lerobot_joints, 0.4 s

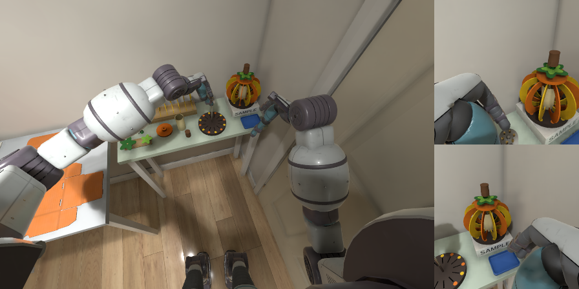R joints 10 13 1 133 15 -93 49, 537 -196 211, 12 46 -88, 88 -46 -12, 119, tips 21 -14 152, 30 130 154, 6 130 155. L joints 55 36 -60 106 34 -58 69, 687 -10 189, 0 -45 -89, -100 3 -1, 12, tips 22 -35 153, 23 -82 155, 9 -54 84. Torso joints 554. Base. Camera 115 -4 758, 51 -3 -86, -6 -100 0
{"right_j1.pos": 10.3, "right_j2.pos": 12.9, "right_j3.pos": 0.6, "right_j4.pos": 133.3, "right_j5.pos": 15.3, "right_j6.pos": -92.8, "right_j7.pos": 49.2, "right_grip.pos": 100, "right_thumb_x.pos": 21.3, "right_thumb_y.pos": -13.6, "right_thumb_z.pos": 151.9, "right_index_x.pos": 29.9, "right_index_y.pos": 129.6, "right_index_z.pos": 153.6, "right_middle_x.pos": 5.7, "right_middle_y.pos": 130.3, "right_middle_z.pos": 154.5, "left_j1.pos": 54.5, "left_j2.pos": 36.0, "left_j3.pos": -59.7, "left_j4.pos": 106.4, "left_j5.pos": 34.4, "left_j6.pos": -58.3, "left_j7.pos": 69.4, "left_grip.pos": 10, "left_thumb_x.pos": 22.3, "left_thumb_y.pos": -35.5, "left_thumb_z.pos": 153.5, "left_index_x.pos": 23.3, "left_index_y.pos": -82.0, "left_index_z.pos": 154.8, "left_middle_x.pos": 8.7, "left_middle_y.pos": -54.2, "left_middle_z.pos": 84.2, "t1.pos": 553.8, "forward.pos": 0.0, "left.pos": 0.0, "turn_left.pos": 0.0}

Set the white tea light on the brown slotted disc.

{"right_j1.pos": 10.3, "right_j2.pos": 12.9, "right_j3.pos": 0.6, "right_j4.pos": 133.4, "right_j5.pos": 15.4, "right_j6.pos": -92.9, "right_j7.pos": 49.2, "right_grip.pos": 100, "right_thumb_x.pos": 21.2, "right_thumb_y.pos": -13.5, "right_thumb_z.pos": 151.9, "right_index_x.pos": 30.0, "right_index_y.pos": 129.5, "right_index_z.pos": 153.6, "right_middle_x.pos": 5.7, "right_middle_y.pos": 130.2, "right_middle_z.pos": 154.5, "left_j1.pos": 51.8, "left_j2.pos": 35.2, "left_j3.pos": -60.6, "left_j4.pos": 103.1, "left_j5.pos": 31.7, "left_j6.pos": -54.3, "left_j7.pos": 69.0, "left_grip.pos": 0, "left_thumb_x.pos": 23.1, "left_thumb_y.pos": -40.6, "left_thumb_z.pos": 152.4, "left_index_x.pos": 23.9, "left_index_y.pos": -77.1, "left_index_z.pos": 153.7, "left_middle_x.pos": 8.7, "left_middle_y.pos": -54.2, "left_middle_z.pos": 84.1, "t1.pos": 553.3, "forward.pos": 0.0, "left.pos": 0.1, "turn_left.pos": 0.0}
